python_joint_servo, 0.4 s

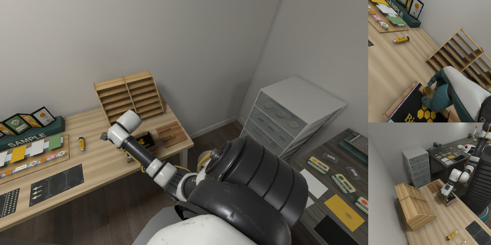R joints 18 5 91 -4 -73 14, 537 -283 80, 0 0 -100, 97 -25 0, 18, tips 16 23 124, 15 70 126, 7 43 73, -10 40 65, -22 39 59. Torso joints 459. Base. Head -55 48. Camera 37 -68 710, 39 -55 -74, -82 -58 0
arm.servo_j([0.310, 0.079, 1.595, -0.077, -1.281, 0.248])
arm.gripper.move(0.018)
arm.move_thumb(0.016, 0.023, 0.124)
arm.move_index(0.015, 0.070, 0.126)
arm.move_middle(0.007, 0.043, 0.073)
arm.move_ring(-0.010, 0.040, 0.065)
arm.move_little(-0.022, 0.039, 0.059)
torso.move(0.459)
base.move(0.000, 0.000, 0.000)
head.move(-0.956, 0.836)

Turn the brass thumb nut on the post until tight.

arm.servo_j([0.400, 0.306, 1.514, 0.667, -1.393, -0.604])
arm.move_index(0.015, 0.071, 0.126)
arm.move_middle(0.007, 0.044, 0.074)
arm.move_ring(-0.010, 0.040, 0.066)
arm.move_little(-0.021, 0.039, 0.059)
